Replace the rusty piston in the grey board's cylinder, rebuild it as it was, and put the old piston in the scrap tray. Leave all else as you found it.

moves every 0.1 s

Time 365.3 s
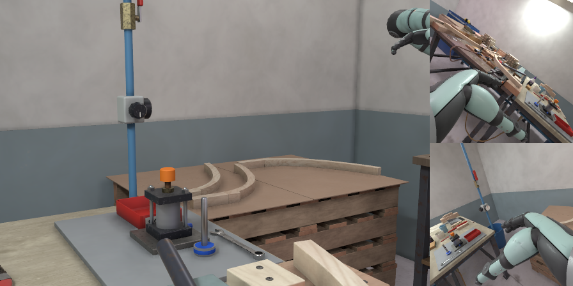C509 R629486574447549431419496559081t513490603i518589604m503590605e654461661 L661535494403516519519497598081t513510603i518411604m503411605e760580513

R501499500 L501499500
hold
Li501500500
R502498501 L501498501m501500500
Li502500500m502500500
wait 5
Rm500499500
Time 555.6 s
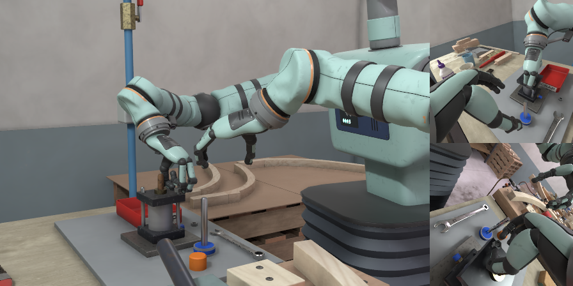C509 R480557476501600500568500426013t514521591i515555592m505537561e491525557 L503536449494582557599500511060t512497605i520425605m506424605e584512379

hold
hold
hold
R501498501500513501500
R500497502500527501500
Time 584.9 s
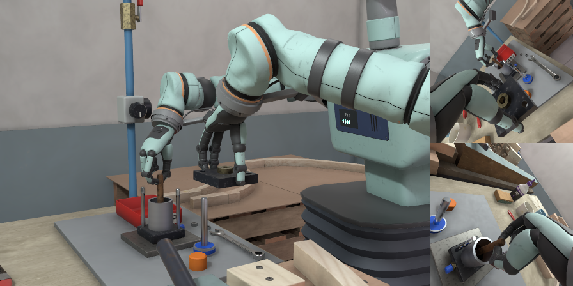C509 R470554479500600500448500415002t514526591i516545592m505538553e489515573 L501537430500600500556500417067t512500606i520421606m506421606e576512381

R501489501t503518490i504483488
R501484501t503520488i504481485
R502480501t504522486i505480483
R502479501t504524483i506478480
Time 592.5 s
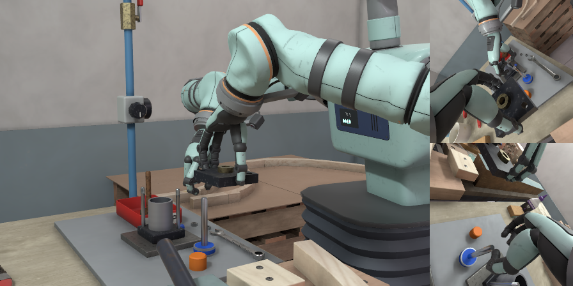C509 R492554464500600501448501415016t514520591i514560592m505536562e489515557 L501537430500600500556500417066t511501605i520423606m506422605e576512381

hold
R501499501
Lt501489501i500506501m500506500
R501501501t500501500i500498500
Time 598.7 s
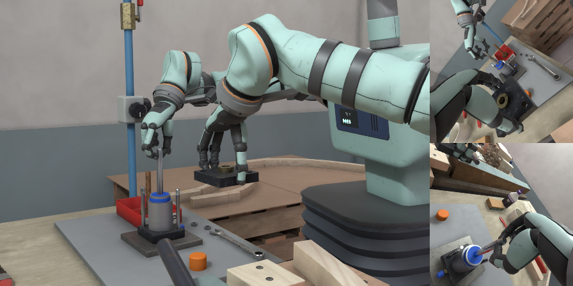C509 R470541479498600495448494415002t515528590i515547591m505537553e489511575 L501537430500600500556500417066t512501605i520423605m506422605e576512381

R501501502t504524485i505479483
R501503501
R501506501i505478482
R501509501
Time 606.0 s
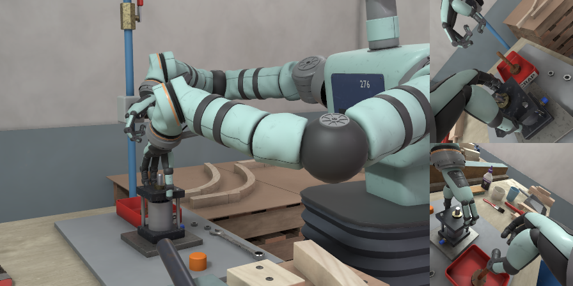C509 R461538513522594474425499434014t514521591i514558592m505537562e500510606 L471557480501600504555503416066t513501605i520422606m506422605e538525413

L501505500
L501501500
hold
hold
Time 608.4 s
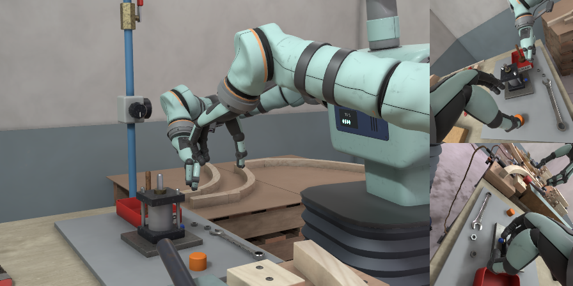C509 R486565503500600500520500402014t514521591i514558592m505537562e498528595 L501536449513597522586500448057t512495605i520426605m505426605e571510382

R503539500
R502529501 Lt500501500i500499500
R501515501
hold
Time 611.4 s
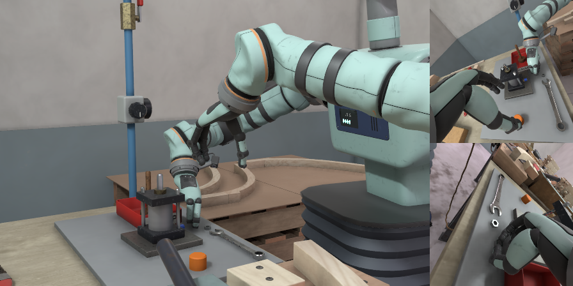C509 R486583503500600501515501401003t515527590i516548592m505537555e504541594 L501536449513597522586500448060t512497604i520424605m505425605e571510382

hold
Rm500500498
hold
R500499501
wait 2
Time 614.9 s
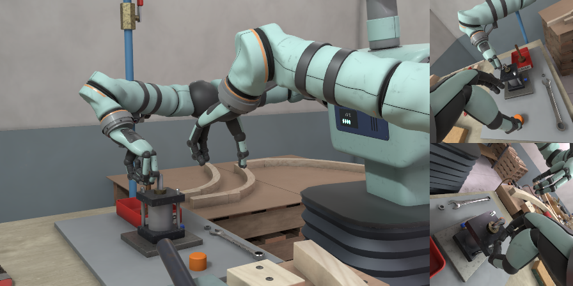C509 R463554480500600501574500433004t516527590i516548592m505538552e491516548 L501536449513597522586500448060t512497604i520424605m505425605e571510382

hold
hold
R501502502499500501500t500508497i501492495
R502505502
R502506503t501510496i502490494
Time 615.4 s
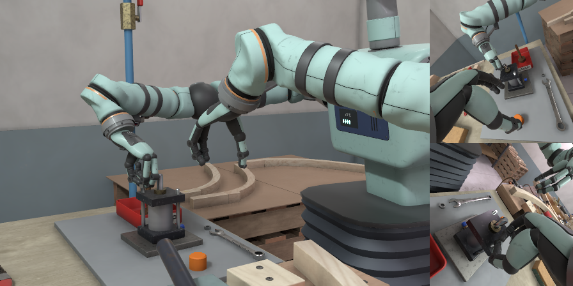C509 R463556480499600500574500433004t515527590i515548591m505538552e491518549 L501536449513597522586500448060t512497604i520424605m505425605e571510382

R501505502
R501503501500507500500
R501500501500516500500
R501499502500526500500
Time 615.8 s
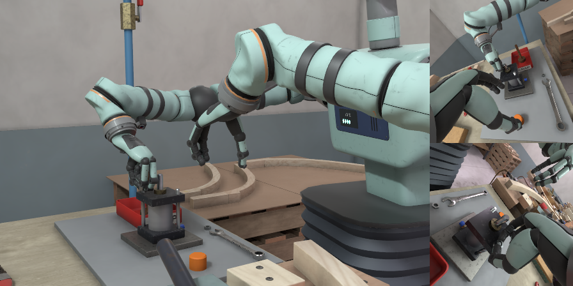C509 R463557480500600500562500422003t516527591i516548591m505538552e491520552 L501536449513597522586500448060t512497604i520424605m505425605e571510382

R500499502500533500500
R500499502500537500500
R501499503500540500500
R501499502499541500500
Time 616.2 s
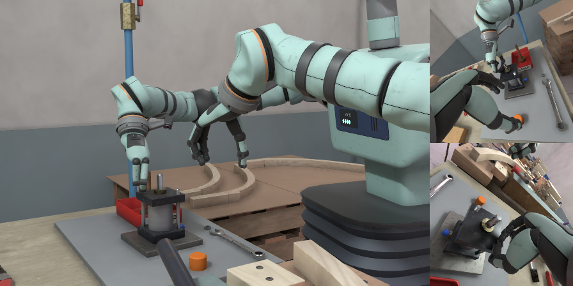C509 R462557480500600501510501400003t516527591i516548591m505538552e490522566 L501536449513597522586500448060t512497604i520424605m505425605e571510382

R501499502499540500500
R501499502500540500500
R501499502500541500500
R502499502500541500500e499495499
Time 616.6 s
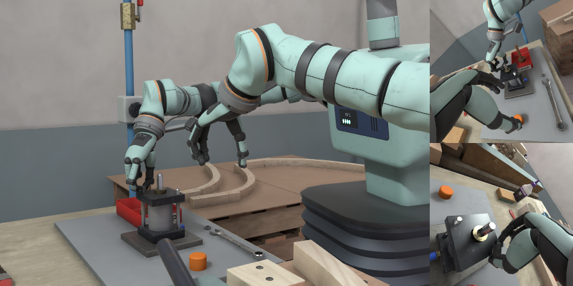C509 R462557481500600501451500413003t516527591i516548591m505538552e490519573 L501536449513597522586500448060t512497604i520424605m505425605e571510382

R502499502500540500500
R502499502500539500500
R502499502500537500500
R502498501500529501500
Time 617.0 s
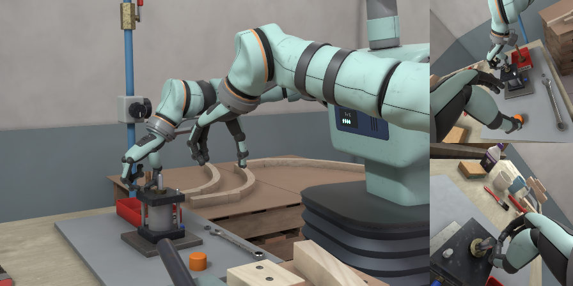C509 R462557481500600500412500452003t516527591i516548591m505538552e489517569 L501536449513597522586500448060t512497604i520424605m505425605e571510382

R502498501500521501500t500507497i501493496
R502498501500511500500t500502499i500497499
R502498501500504500500t500499500i500501500
Ri500501500
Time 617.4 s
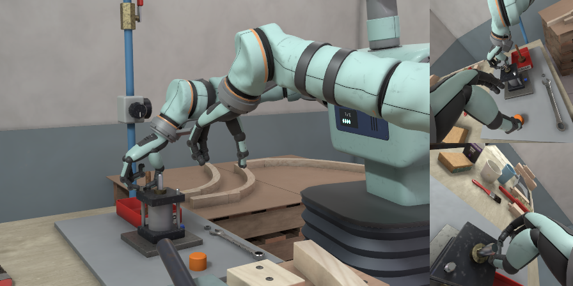C509 R462557481500600500406500465005t515526591i516549592m505538552e489515565 L501536449513597522586500448060t512497604i520424605m505425605e571510382

R501499501t500498500i500502500
Rt500497500i500502500
Rt500495500i500506500m500500502
Rt499497500i499505500m500499505
Rt499499500m500500506
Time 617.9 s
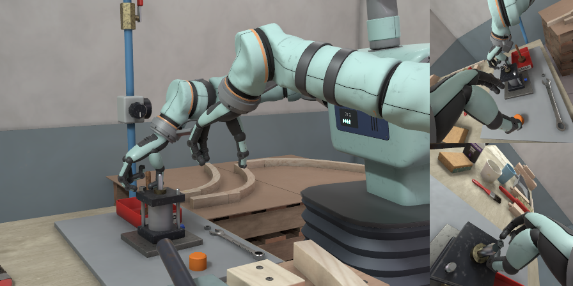C509 R462558481500600500406500465011t515522591i515555592m505537555e489516565 L501536449513597522586500448060t512497604i520424605m505425605e571510382

Rt499501500m500500505
R501498501500498500500m500500505
R501498501500491500500m500499504
R501497501500481500500
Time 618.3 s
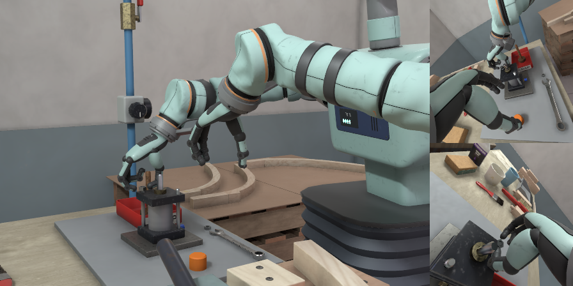C509 R462557481500600501410500456011t514523591i515556592m505537561e489516566 L501536448513597522586500448060t512497604i520424605m505425605e571510382

R501497501500470500500
R500498500500461500500m500500501
R500499500500455500500
R500498500499453500500
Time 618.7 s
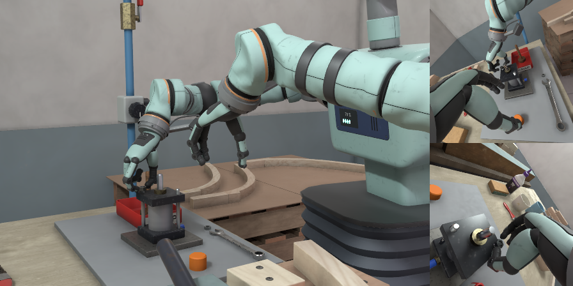C509 R462557481499600502444501417011t514523591i515556592m505536562e490518573 L501536449513597522586500448060t512497604i520424605m505425605e571510382

R501498500499452499500
R501498500499451500500
R502498500499452500500
R502498500500452500500
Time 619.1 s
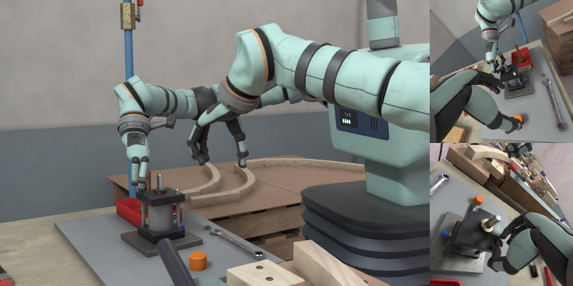C509 R462557481500600500521500402011t514523591i515556592m505536562e490521568 L501536449513597522586500448060t512497604i520424605m505425605e571510382

R503498499500453500500
R503498499499456500500
R503499500499465501500
R502499501500476501500
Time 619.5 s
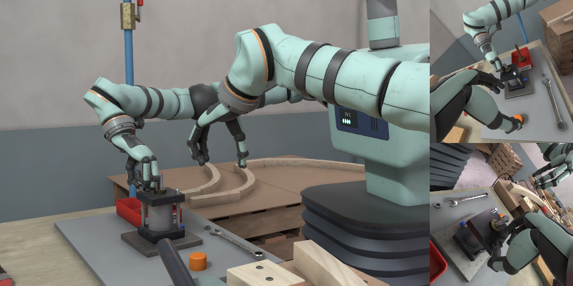C509 R463557480500600499572499431011t514523591i515556592m505536562e490519552 L501536448513597522586500448060t512497604i520424605m505425605e571510382

R502499502501487500500
hold
hold
hold
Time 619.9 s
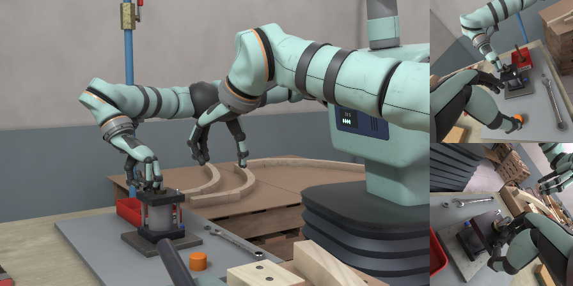C509 R463557480500600500577500437011t514523591i515556592m505536562e491517547 L501536449513597522586500448060t512497604i520424605m505425605e571510382

R501498501500505501500t500505500i500495500
R501498501500508501500
R501499501500505500500i500495500
Rt500498500i501495500
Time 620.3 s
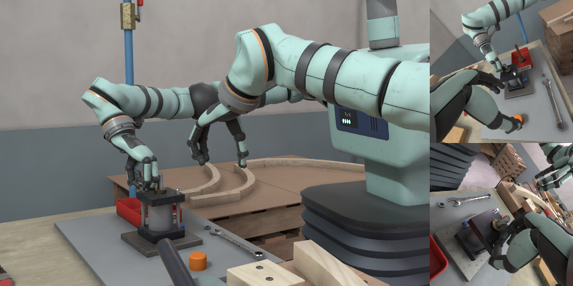C509 R463557480500600500572500431005t514526591i515551592m505536562e491518550 L501536449513597522586500448060t512497604i520424605m505425605e571510382

Ri501495500
R501498501500501500500i501495500
Rt500500499i500499499
R501499502500502500500t500504498i500497497m500500499
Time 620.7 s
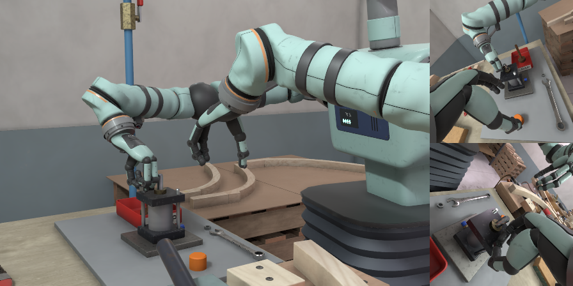C509 R463557480500600500572500430006t514524591i516548592m505536562e491518550 L501536448513597522586500448060t512497604i520424605m505425605e571510382

R501499502500508500500t501508497i501494496m500500497
R501498502500515500500t501509496i502492495
R500498502499525500500t501508497m500500497
R500498502500532500500t501509497i501490495m500500497
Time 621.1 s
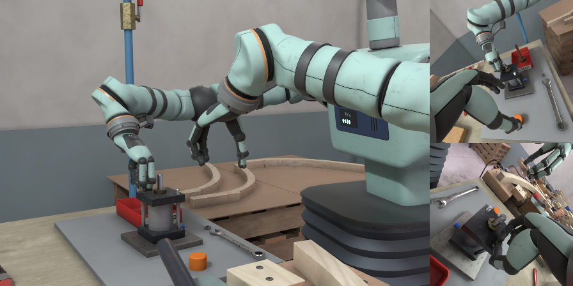C509 R462557480500600500548500412003t514526590i517548592m505537559e490520557 L501536448513597522586500448060t512497604i520424605m505425605e571510382

R501498502500536500500
R500498502500539501500m500500497
R500499502500540500500i502490494
R501499502499540500500
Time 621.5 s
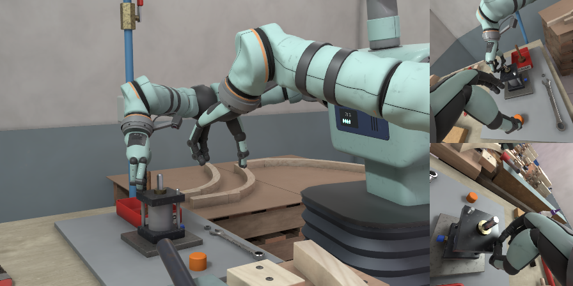C509 R462557480500600501492501400003t514526590i515548592m505537556e490520570 L501536449513597522586500448060t512497604i520424605m505425605e571510382

R501499502499540500500m500500498
R501499502500539500500
R501499502500539500500e499495498
R502499502500539500500m500501498
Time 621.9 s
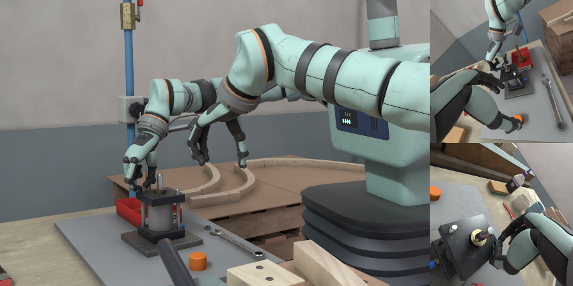C509 R462557481500600501437501422003t514526590i515548592m506537554e489516573 L501536449513597522586500448060t512497604i520424605m505425605e571510382

R502499502500538500500
R502499502500536500500
R502499501500529501500
R502499501500520501500t501506497i501492495
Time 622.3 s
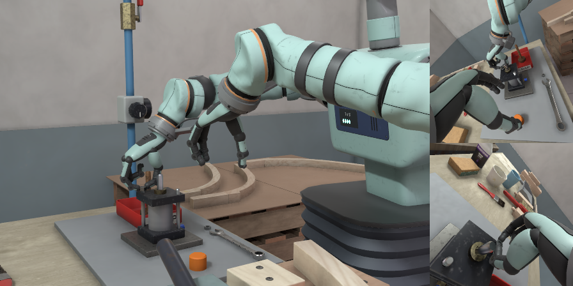C509 R462557481500600500409500460004t514527590i515548592m506538553e489513567 L501536449513597522586500448060t512497604i520424605m505425605e571510382

R502499501500511500500t500502499i500497499
Rt500499500i500501500
Rt500498500
Rt500498500i500502500
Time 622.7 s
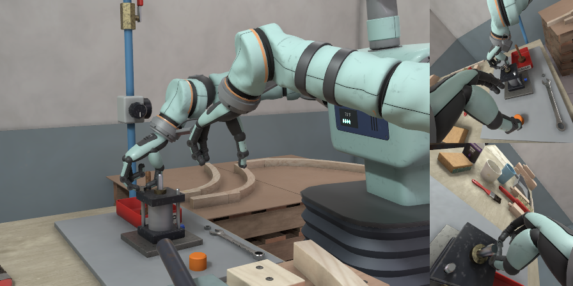C509 R462557481500600500406500465006t514525590i515549593m506538553e488513565 L501536449513597522586500448060t512497604i520424605m505425605e571510382

Rt500497500i500502500
Rt500495500i499507499m500500502
Rt500498500m500499505
Rt501500500m500498506
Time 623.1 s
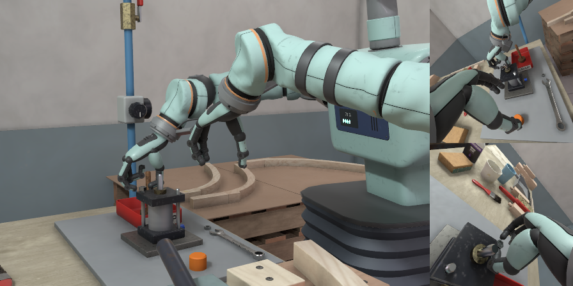C509 R462557481500600500406500465012t514521590i514555592m506537556e488513565 L501536449513597522586500448060t512497604i520424605m505425605e571510382

Ri500501500m500499506
R501498501500498500500m500500505
R501498501500491500500t500501500
R501497501500481500500
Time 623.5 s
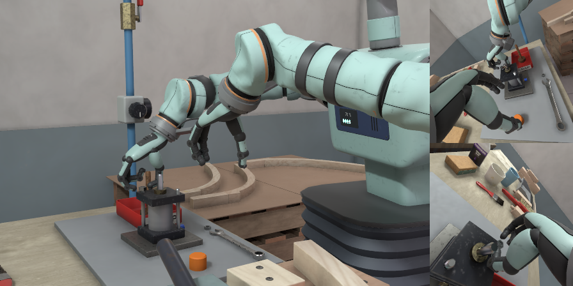C509 R462557481500600501410500456011t515523590i514556592m506536562e488513566 L501536448513597522586500448060t512497604i520424605m505425605e571510382

R501497501500470500500
R501498501500461500500
R500499501499455500500m500500501
R500498500499453500500
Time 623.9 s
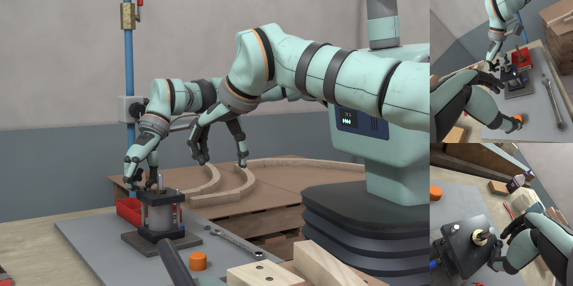C509 R462557481500600501451501413010t515523590i514556592m506536562e489516573 L501536449513597522586500448060t512497604i520424605m505425605e571510382

R500498500499452500500
R501499499500452500500
R502499499500451500500
R502498500499451500500
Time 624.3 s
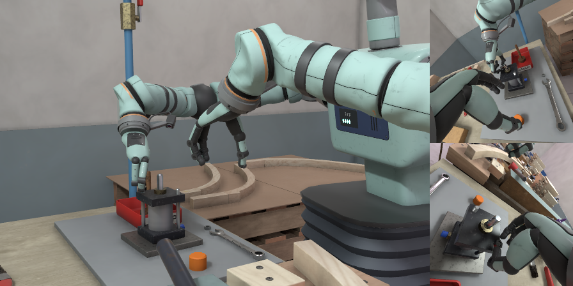C509 R462557481500600501522501402010t515523590i514556592m506536563e490519568 L501536449513597522586500448060t512497604i520424605m505425605e571510382

R502498500499453500500
R503499500500457500500
R503499500500466500500
R503499501500475501500
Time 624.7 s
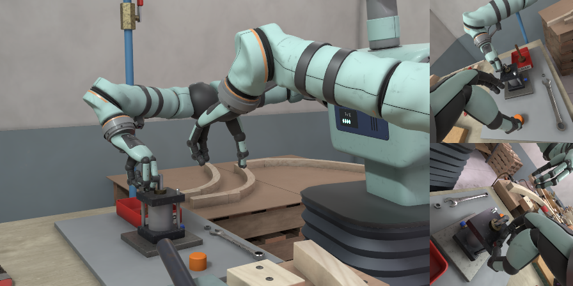C509 R463557480500600499572499431010t515523590i514556592m506536563e490518552 L501536448513597522586500448060t512497604i520424605m505425605e571510382

R502499501500487501500
hold
hold
hold
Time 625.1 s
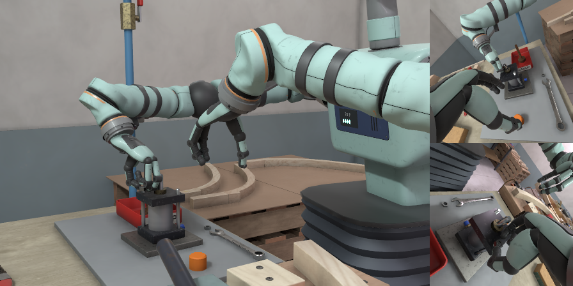C509 R463557480500600500577500436010t515523590i514556592m506536563e491517548 L501536449513597522586500448060t512497604i520424605m505425605e571510382

R501499502500504500500t500505500i501495500
R501499501500507500500
Rt500504500i500495500
Rt500498500i500495500
